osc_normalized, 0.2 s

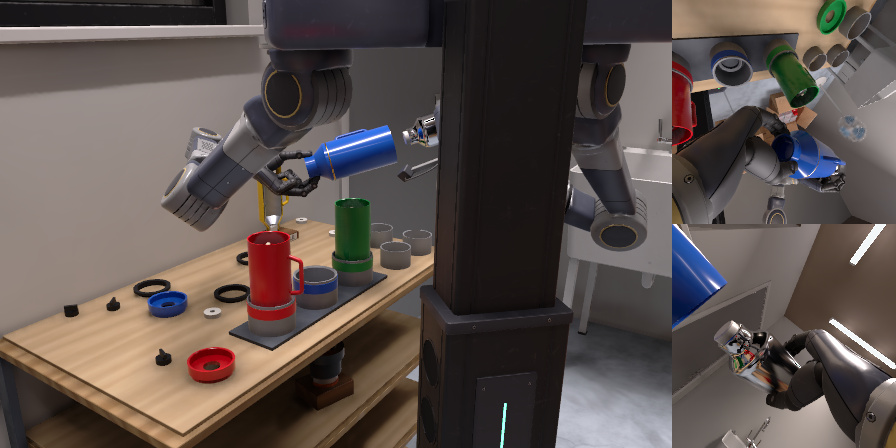R 492 -158 409, 86 -49 -16, 27 16 95, 65, tips 15 6 125, 24 86 126, 6 87 125, -10 43 56, -22 41 51. L 526 156 317, -8 -96 27, 7 26 96, 38, tips 14 -19 124, 23 -72 125, 7 -73 125, -10 -43 56, -22 -42 51. Base. Camera -784 312 615, 94 -15 -31, -16 -99 -1

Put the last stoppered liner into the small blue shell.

[0.001, 0.062, -0.031, 0.000, 0.000, 0.000, -0.05, 0.000, 0.000, 0.000, 0.000, 0.000, 0.000, 0.000, 0.000, 0.000, 0.000, 0.000, 0.000, 0.000, 0.000, 0.000, 0.000, 0.000, 0.000, 0.000, 0.000, 0.000, 0.52, 0.000, 0.000, 0.000, 0.000, 0.000, 0.000, 0.000, 0.000, 0.000, 0.000, 0.000, 0.000, 0.000, 0.000, 0.000, 0.000, 0.000, 0.000]
